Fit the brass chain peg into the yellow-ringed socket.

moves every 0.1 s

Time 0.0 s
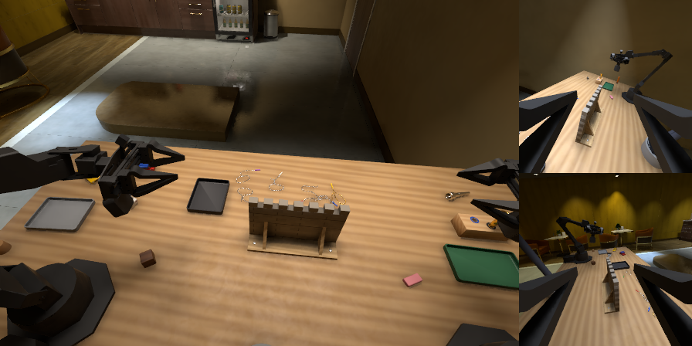C546 R594586322402507520520506598066 L466587332600509503505473404066

R500497500501500500464 L500495500501500499500
R498498503507501496500
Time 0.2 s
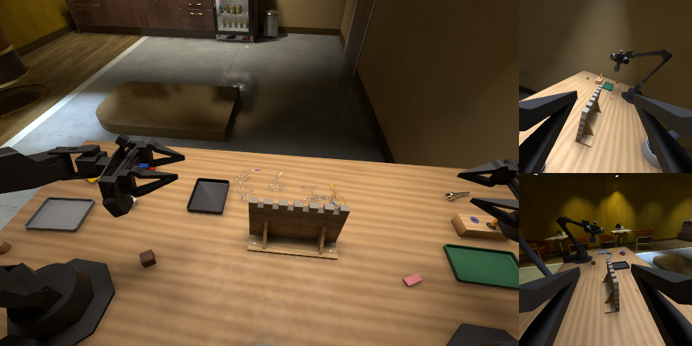C546 R594586322402507520520506598055 L466587332600509503505473404066

R495501509516502490500
R492505515526502482500
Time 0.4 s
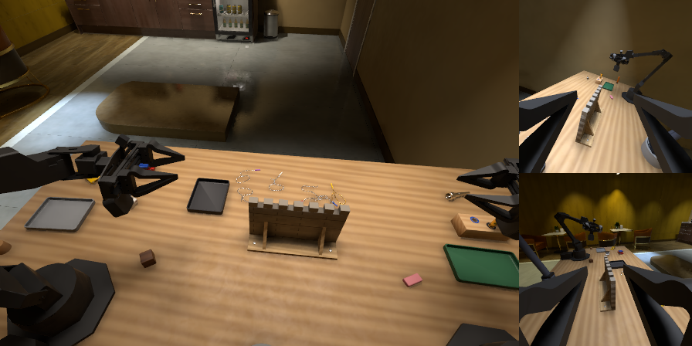C546 R594588323403510521521498598037 L466587332600509503505473404066

R489507521535502476500
R487510525541500470500
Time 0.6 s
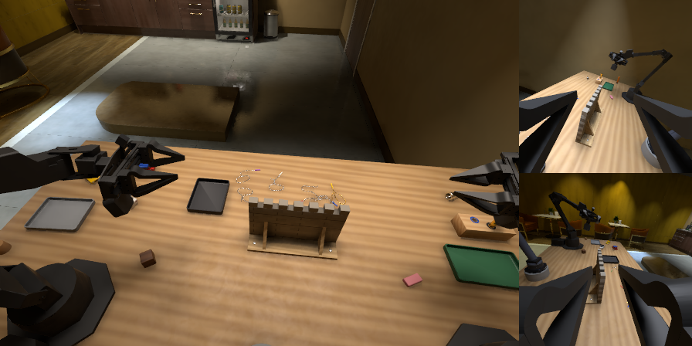C546 R593590326404517524521485597030 L466587332600509503505473404066

R485512529545498465500
R484514532547495461500
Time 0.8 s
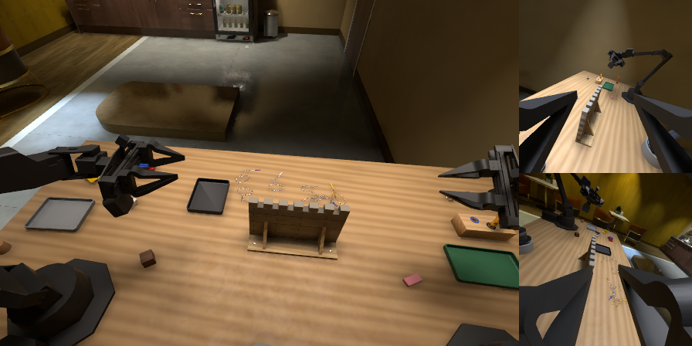C546 R590594331409530529513455588030 L466587332600509503505473404066

R484517534546492458500
R484518535545489457500
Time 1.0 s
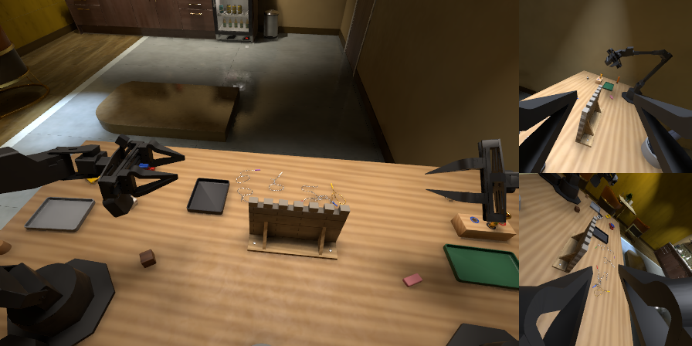C546 R588598336416543534496434575030 L466587332600509503505473404066

R484518535543485456500
R484519535540481456500
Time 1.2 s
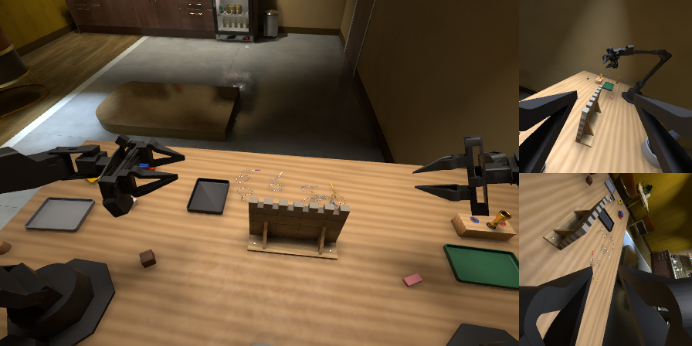C546 R585602341425554538473422557030 L466587332600509503505473404066

R484519534538478455500
R484519534536474456500
